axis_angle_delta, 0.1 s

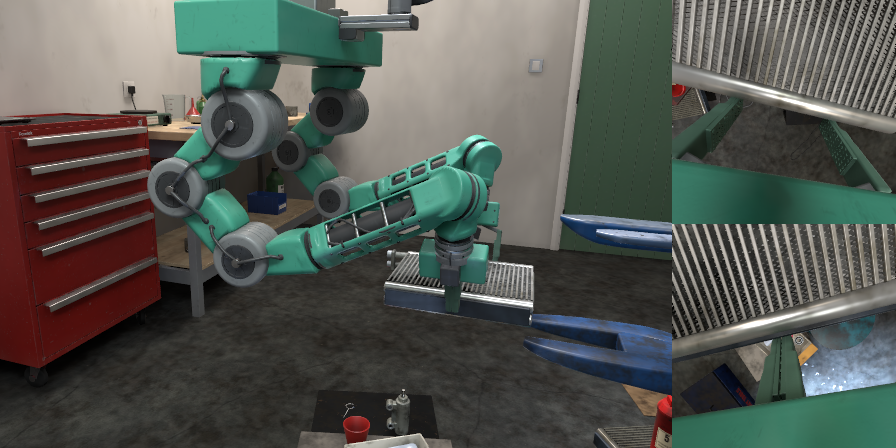R 351 -123 430, 1 31 -95, 100 -1 0, 0. L 350 129 444, 0 -30 -96, -100 0 0, 104. Base. Camera 452 -1038 830, -33 91 -26, 94 34 1

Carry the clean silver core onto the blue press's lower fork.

right position: -0.1 1.3 0.3; rotation: 0.98 0.04 0.21 2.3
left position: 0.0 -1.2 0.4; rotation: -1.00 -0.02 -0.03 2.9; gripper: 10.4
base: 0.0 0.0 0.0
